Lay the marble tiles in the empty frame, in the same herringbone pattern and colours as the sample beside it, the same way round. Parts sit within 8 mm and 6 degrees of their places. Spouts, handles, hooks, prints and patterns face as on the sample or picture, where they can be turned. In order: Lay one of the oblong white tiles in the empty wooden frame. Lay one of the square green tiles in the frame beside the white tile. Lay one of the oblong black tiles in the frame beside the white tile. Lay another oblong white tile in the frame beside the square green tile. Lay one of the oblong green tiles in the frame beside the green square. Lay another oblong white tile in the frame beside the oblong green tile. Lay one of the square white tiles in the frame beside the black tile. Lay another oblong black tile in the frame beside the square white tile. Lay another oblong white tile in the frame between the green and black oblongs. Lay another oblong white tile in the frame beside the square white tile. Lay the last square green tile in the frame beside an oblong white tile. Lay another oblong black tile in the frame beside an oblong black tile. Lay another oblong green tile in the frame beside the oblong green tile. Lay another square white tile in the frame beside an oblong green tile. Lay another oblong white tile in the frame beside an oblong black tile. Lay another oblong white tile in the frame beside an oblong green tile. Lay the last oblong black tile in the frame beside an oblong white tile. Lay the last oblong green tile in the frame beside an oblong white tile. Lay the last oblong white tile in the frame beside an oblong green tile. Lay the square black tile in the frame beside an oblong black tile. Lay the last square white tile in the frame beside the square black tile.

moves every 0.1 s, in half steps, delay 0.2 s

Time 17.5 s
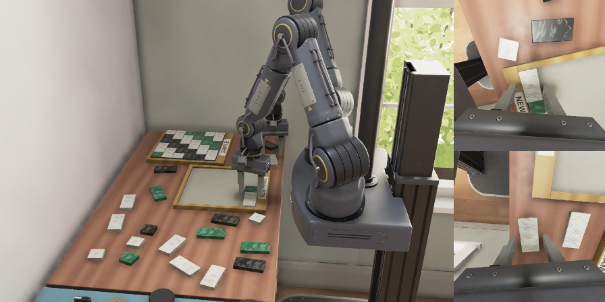C526 R536709663500600500400500496052e562578673 L514705582500600500415500553051e539575562

L496498374500566500500
L497500372498568499500
L497500372497568501500
L496500374499566502500
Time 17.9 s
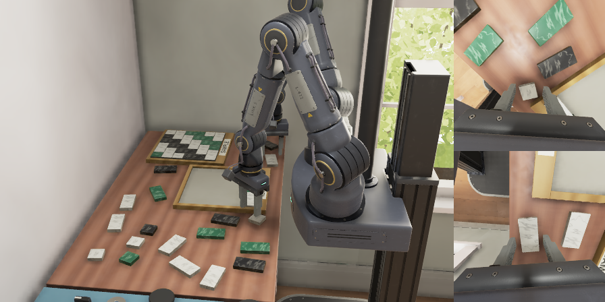C526 R536709663500600500400500496052e562578673 L513705557500600501449499586051e531572540

L496502374500566500500
L496508374498566499500
L496514386497560501500
L495516399497554501500
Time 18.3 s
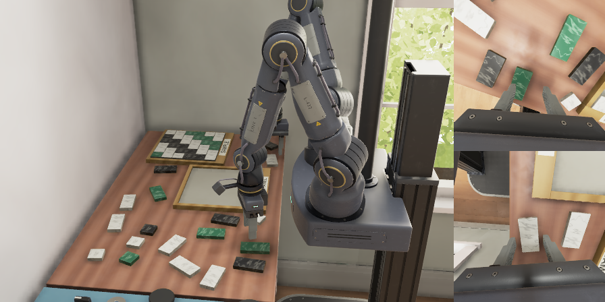C526 R536709662500600500400500496052e562578673 L512706531501600501493499600051e530572518

L496516425498540499500
L498514452500526500500
L500510477
L501504491499504502500
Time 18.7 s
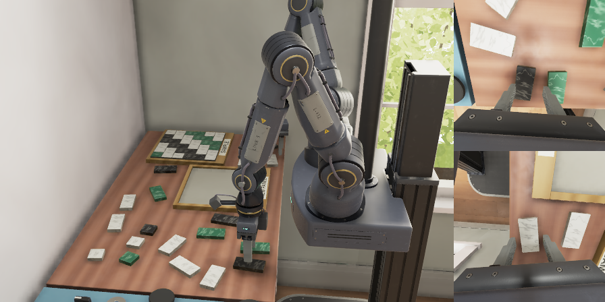C526 R536709662500600500400500496052e562578673 L511709516501600501521499598051e530575507

hold
L502498501
L503500499
L503506499
